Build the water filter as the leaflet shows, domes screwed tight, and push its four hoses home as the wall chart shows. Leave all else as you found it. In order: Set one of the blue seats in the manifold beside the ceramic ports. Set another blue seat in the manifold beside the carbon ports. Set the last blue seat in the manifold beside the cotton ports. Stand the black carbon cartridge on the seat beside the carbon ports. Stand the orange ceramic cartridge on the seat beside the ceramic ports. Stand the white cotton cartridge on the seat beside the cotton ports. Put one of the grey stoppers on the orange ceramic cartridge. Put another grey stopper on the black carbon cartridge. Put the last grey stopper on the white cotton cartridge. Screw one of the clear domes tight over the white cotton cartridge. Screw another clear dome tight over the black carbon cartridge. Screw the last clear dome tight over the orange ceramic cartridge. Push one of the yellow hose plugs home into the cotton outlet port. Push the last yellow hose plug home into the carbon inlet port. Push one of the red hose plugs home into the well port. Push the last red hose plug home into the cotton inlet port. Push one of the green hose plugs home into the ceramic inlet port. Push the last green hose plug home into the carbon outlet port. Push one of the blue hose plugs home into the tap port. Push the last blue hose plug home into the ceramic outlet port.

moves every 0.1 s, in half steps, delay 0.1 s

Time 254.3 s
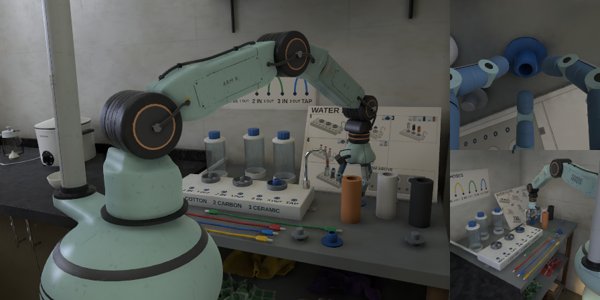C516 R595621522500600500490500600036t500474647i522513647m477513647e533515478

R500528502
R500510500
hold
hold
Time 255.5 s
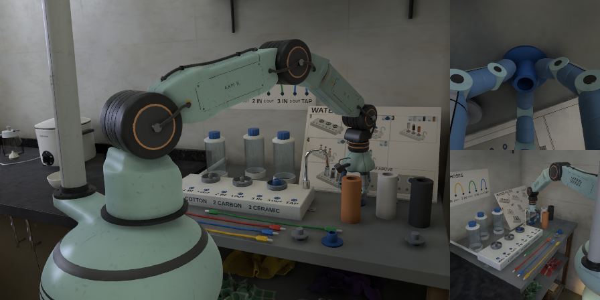C516 R595624522500600500490500600022t500481647i517510648m483510648e534518479

Rt500512493i484491490m516491490
Rt500513493i483491490m516491490
R500496502i484491491
R503476507500498500500i485491491m516492491
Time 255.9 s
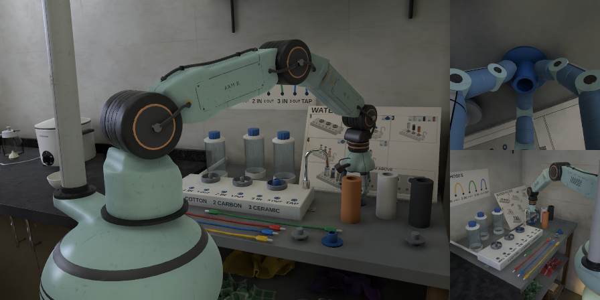C516 R595624522500600500490500600020t500482646i515509646m484509646e534518479

R504450513t500512495
R502426527498494500500
R498412542498490500500
R480410554500488500500
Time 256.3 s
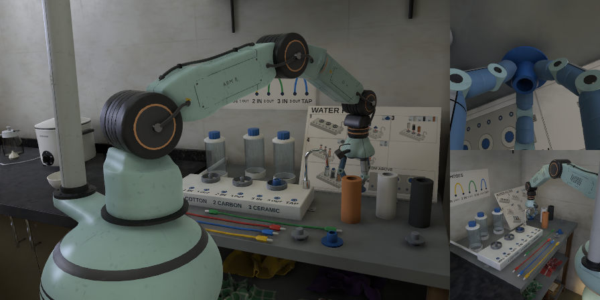C516 R595610528500600500486500599020t500482646i515509646m484509646e531513480

R462414557500488500500
R439424558500486500500
R426438554500484500500
R412450550500484502500
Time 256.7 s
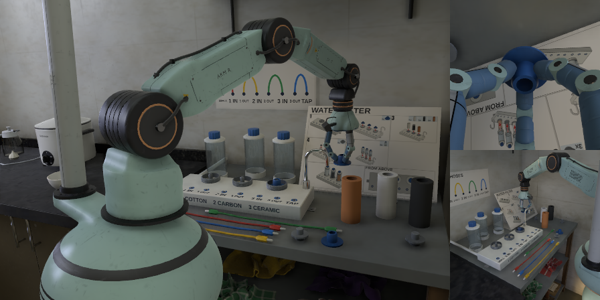C516 R584593540501600500475500597020t500482646i515509646m484509646e523502484

R402462547500484502500
R399474542500482500500
R394484537500482500500
R391494531500484502500
